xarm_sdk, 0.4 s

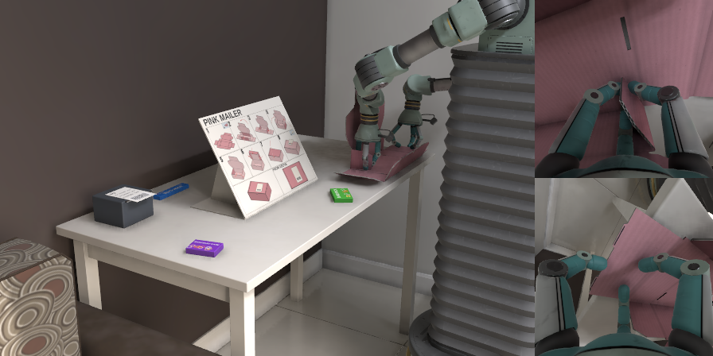R 492 -300 767, -2 20 -98, -11 97 20, 47, tips 0 -33 134, 26 15 133, -26 15 133. L 482 32 777, 2 0 -100, -36 93 0, 1, tips 0 15 145, 5 2 145, -5 2 146. Base. Camera -511 1855 1373, 59 -75 -30, -79 -62 0
right.set_servo_cartesian([492.2, -300.2, 767.3, 168.2, 0.4, -173.4])
right.set_gripper_position(281)
right.move_thumb(0.0, -33.5, 134.0)
right.move_index(26.2, 15.1, 132.7)
right.move_middle(-26.5, 15.5, 132.8)
left.set_servo_cartesian([481.9, 31.8, 776.5, -179.7, 0.9, -158.8])
left.set_gripper_position(6)
left.move_thumb(0.0, 14.9, 145.4)
left.move_index(4.8, 1.6, 145.5)
left.move_middle(-5.1, 1.7, 145.5)
base.move(0.0, 0.0, 0.0)

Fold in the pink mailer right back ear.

right.set_servo_cartesian([492.6, -290.5, 795.9, 167.9, 0.3, -173.4])
right.set_gripper_position(189)
right.move_thumb(0.0, -26.2, 131.1)
right.move_index(26.0, 15.1, 132.6)
right.move_middle(-26.6, 15.4, 133.0)
left.set_servo_cartesian([480.6, 33.8, 760.6, -179.8, -0.1, -158.7])
left.set_gripper_position(60)
left.move_thumb(0.0, 0.1, 138.3)
left.move_index(-17.3, 9.8, 130.4)
left.move_middle(17.0, 9.5, 130.7)
base.move(0.0, 0.1, 0.0)
